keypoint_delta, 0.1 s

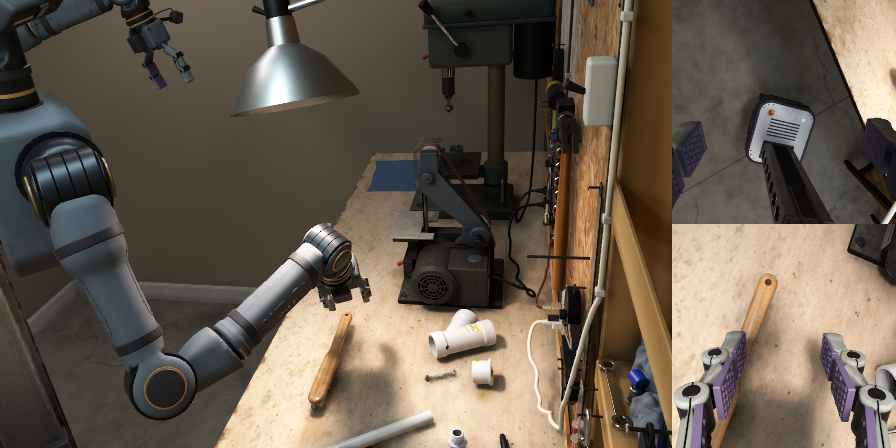R -51 677 1020, 8 82 57, 99 -15 7, 55. L -406 325 1434, 28 96 3, 74 -20 -65, 106. Camera 819, -5 45 89, 99 11 0

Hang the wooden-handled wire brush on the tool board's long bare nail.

R476536519509494510510509478 L500500500500500500500500500
